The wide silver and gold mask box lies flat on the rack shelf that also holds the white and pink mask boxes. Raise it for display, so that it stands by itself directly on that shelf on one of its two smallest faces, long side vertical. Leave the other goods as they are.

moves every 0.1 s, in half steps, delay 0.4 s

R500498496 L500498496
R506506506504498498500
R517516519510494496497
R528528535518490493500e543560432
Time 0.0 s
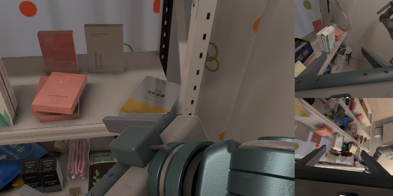C541 R475579308433552553441505419128e576604295 L356589336579547538552480417128e274631280

R536536542522488493500e562558373
R540540548526486493497e572540319
R540542548526486491500e563510285
R540544550528484491500e543486294
R540544554528484491500e522474323
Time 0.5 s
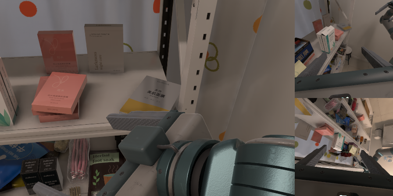C541 R477582312432551553444512418125e579608291 L355589336579547538552480417128e274631280

R547550564532484491500e508486368 L496500500
R555558574536482488496e502496404
R560562579537480486500
R562564579539480486500
R561564577539480486500 L502498496
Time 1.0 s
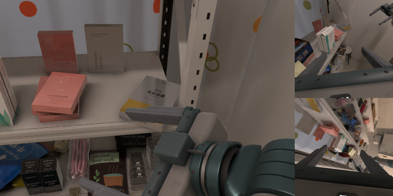C541 R486592323429545554456531416122e590611252 L356588335579547538552480417128e274631280

R561564575539480486495
R557564576537480486500
R555564576537480484500
R551562576537480484500
R551560574537480484495
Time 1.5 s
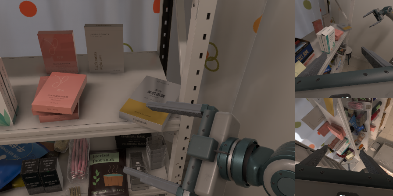C541 R498605341424536554472556422113e591612238 L356589336579547538552480417128e274631280

R549558572535480486500
R547556568536482488497
R541556566536482488500
R539554564536484488497
R533552561534484489500
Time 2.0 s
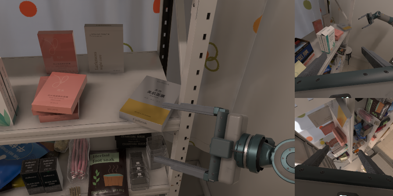C541 R511620359418529550491579439108e591617246 L356589336579547538552480417128e274631280

R531548559534486489495
R522546555534486491500
R514542549532488493493
R504530536524492495500
R497516518516496497500
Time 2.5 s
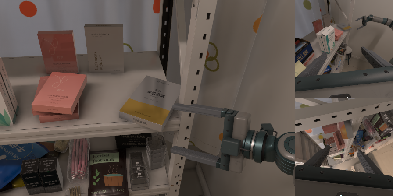C541 R518631372414524546503591458097e590619255 L356589336579547538552480417128e274631279

R492506506510498500500
R490502502508500500500
R488502503506500500500
R488502505506498500500
R488504505506498500500
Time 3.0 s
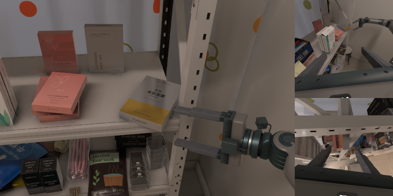C541 R521638381412519544509597476090e588620266 L356589336579547538552480417128e274631279

R490504504506498500500e497508512
R490504502506500500500e496508510
R492502500506500500500e496508510
hold
hold
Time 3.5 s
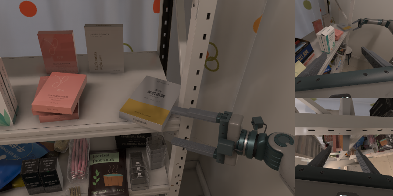C541 R519639382412517544509598481090e588621268 L356589336579547538552480417128e274631279

Re498500506
Re498500506
Re498500506
hold
hold
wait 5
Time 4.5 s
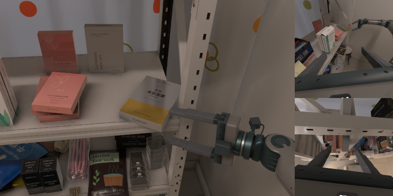C541 R518640382412515544509598484090e588622268 L356589336579547538552480417128e274631280

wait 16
Re498516504
R498498498502500502495e498508506 Le502502500
R490502500506498502500
R482504505510498502500
R482508505510498502500e497526514 Le500502498
R488504503508500502500e492586506
Re478654507 Le498496498
Re437754527
Re386822553
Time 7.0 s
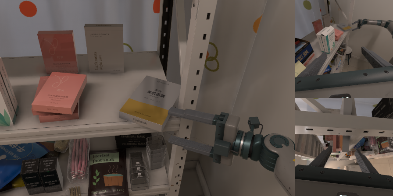C541 R516641383411514544509599486085e587625270 L356589336579547538552480417128e275631280

Le500502496
hold
hold
R600544500
hold
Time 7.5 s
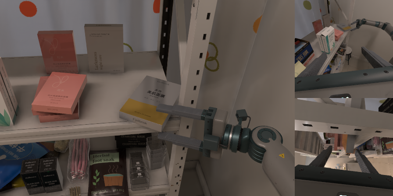C541 R505636384407513535511599491085e583639278 L356588336579547538552480417128e274630279

hold
hold
hold
R482496503506500504497
R472496505510500508500
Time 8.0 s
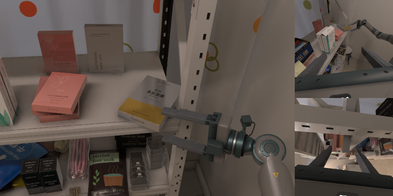C541 R515641383411512544508599489085e573668276 L356588336579547538552480417128e274631279

R462498506514500509497
R460498508514500509500
R458498508514498509497
R462498510510500508500
R468498509506500504497
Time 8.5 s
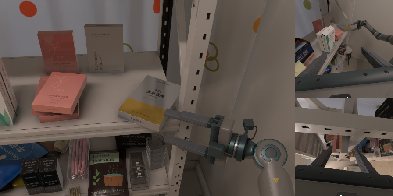C541 R513641384411510544506599491082e572670277 L356589336579547538552480417128e274631279

R474498507504500502500
R484498503502500500497
hold
R498498498500500500497
hold
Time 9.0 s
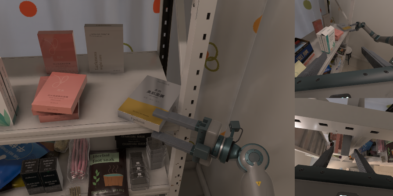C541 R505641387410501544500600500073e566678280 L356589336579547538552480417128e274631279

R500496498500500500497
hold
R500498496500500500497
R500498496
R500498496500500500497
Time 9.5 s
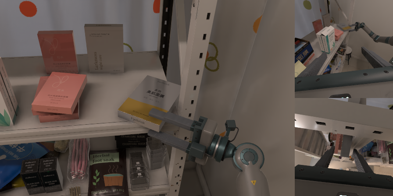C541 R503641387410500544500600500067e565678281 L356589336579547538552480417128e274631279

hold
R500498498500500500497
hold
R498498496500500500497
hold
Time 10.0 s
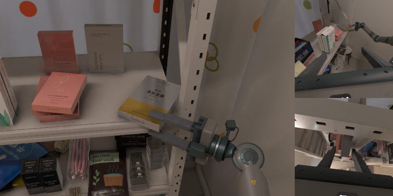C541 R504641387410500544500600500058e565678281 L356589336579547538552480417128e274631279

R498498496500500500497
hold
R500498498500500500497
hold
R500498498500500500497
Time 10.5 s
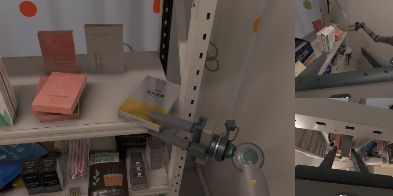C541 R503641387410500544500600500052e565678281 L356589336579547538552480417128e274631279

hold
R500496496502500500497
hold
R500498496500500500497
hold
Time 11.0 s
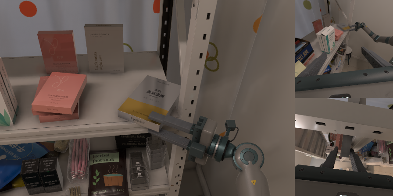C541 R503641387410500544500600500043e565678281 L356589336579547538552480417128e274631279

R500498498500500500497
hold
R500496498500500500497
hold
R498498496500500500497
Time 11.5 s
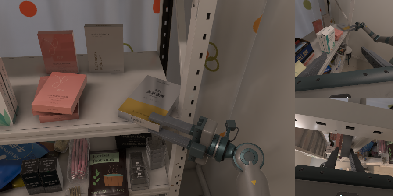C541 R504641387410500544500600500034e565678281 L356589336579547538552480417128e274631279

hold
R498498496502500500497
hold
R500496498500500500497
hold
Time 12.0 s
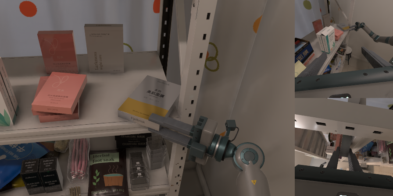C541 R504641387410500544500600500028e565678281 L356589336579547538552480417128e274631279

hold
hold
hold
hold
hold
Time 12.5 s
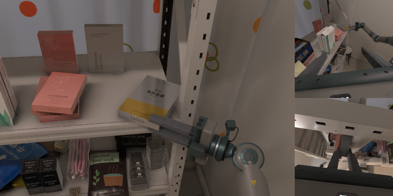C541 R504641387410500544500600500025e565678281 L356589336579547538552480417128e274631279

R498496494
hold
hold
R500496496
hold
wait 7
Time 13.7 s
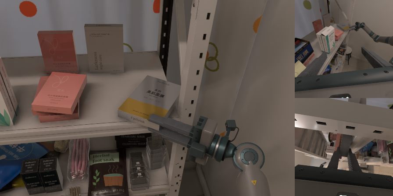C541 R504641387410500544500600500025e565678280 L356589336579547538552480417128e274631279

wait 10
R496478498494502504500
R494458500486504509500
R488434505475508515500
R484422509469510519500
R476418511465514522500
R473420513465516524500
R469424515463518524500
R469430517465518526500
R467432517465520526500
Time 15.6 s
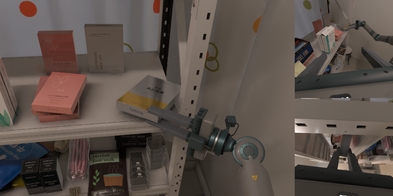C541 R502633388412500548493599488025e568673281 L356589336579547538552480417128e274631279

R465438518467520527500
R465440518469522527500
R465444518469522527500
R467448515471522527500
R471452515473520527500
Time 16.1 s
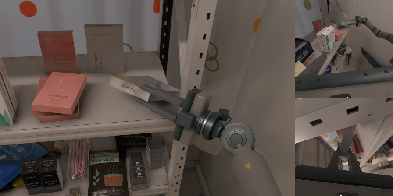C541 R496618393419500558474589463025e575658282 L356589336579547538552480417128e274631279

R475456515475520529500
R477458517475522531500
R483460519475522533500
R489460521475524533500
R497464522476524535500
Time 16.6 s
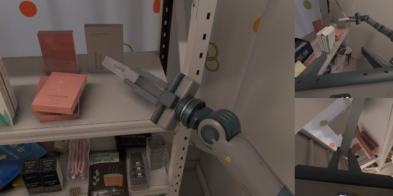C541 R489607397429501570451572450025e580640284 L356589336579547538552480417128e274631279

R501468522478524535500
R507476520480522535500
R511480518482520535500
R515484515483518533500
R519492513485516529500
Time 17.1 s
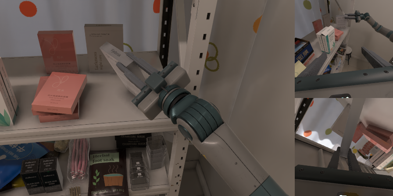C541 R485600402441501581430549448025e575643294 L356589336579547538552480417128e274631279

R523498511487514527500
R526504507489512525500
R526510505491510520500
R524512503493508518500
R518510501495506512500
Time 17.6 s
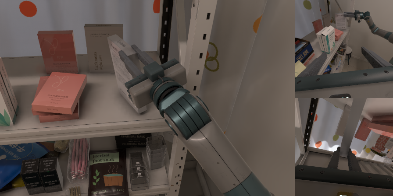C541 R488597406453501588414522454025e567650302 L356589336579547538552480417128e274630279

hold
hold
hold
hold
hold
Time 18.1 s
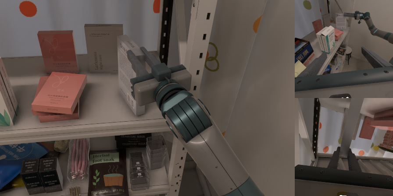C541 R493598408459501591409506459025e566654302 L356589335579547538552480417128e274631279

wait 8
R500500500500500500540
R500500500500500500540
R500498500500500500528
hold
R503496484500500500503e510494492
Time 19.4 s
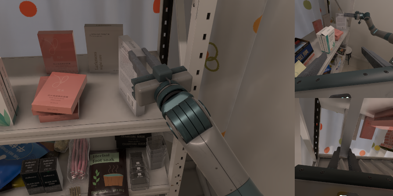C541 R493599408460501592408505460025e566654302 L356589336579547538552480417128e274631279

R512496465
R525496439500500500505
R538496412
R545494396500500500503
R545492390e561478393
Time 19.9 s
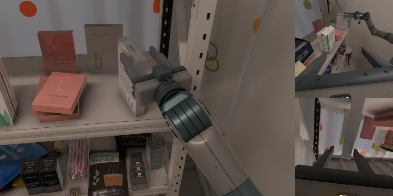C541 R493599407460502592408504460071e567653300 L356589336579547538552480417128e274631279

R540492400e538498414
R531494421
R520496449
hold
R504498490
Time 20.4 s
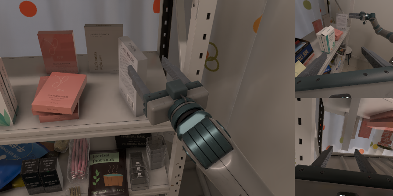C541 R502598389460501592408504460079e579649281 L356588335580547538552480417128e274631279

hold
hold
hold
hold
R500498496
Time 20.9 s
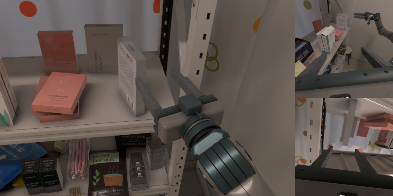C541 R505598381460502592408504460079e581651276 L356589336579547538552480417128e274631279

hold
R502498496
hold
hold
R500498496
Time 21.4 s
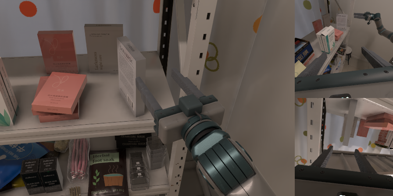C541 R505598381460502592408504460079e581651276 L356589336579547538552480417128e274631279

hold
hold
hold
hold
hold
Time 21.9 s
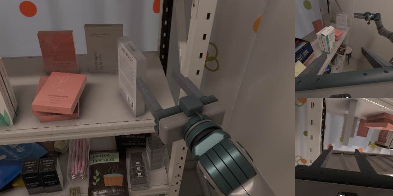C541 R505598381460502592408504460079e581651275 L356589336579547538552480417128e274631279

hold
hold
hold
hold
hold
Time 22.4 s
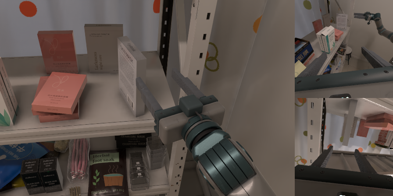C541 R505598381460502592408504460079e581651275 L356589336579547538552480417128e274631279

hold
hold
hold
hold
hold
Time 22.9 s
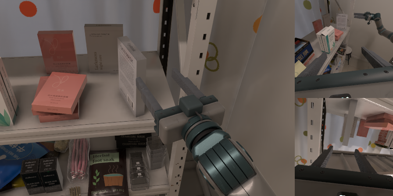C541 R505598381460502592408504460079e581651275 L356589336579547538552480417128e274631279

done
